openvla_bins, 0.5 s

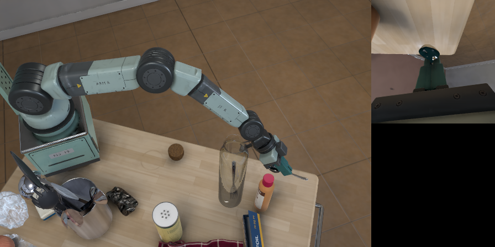R 331 154 1141, 62 67 42, 27 -68 68, 4. Camera 1115, -7 -58 -81

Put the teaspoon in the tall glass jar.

113 92 88 92 65 114 3
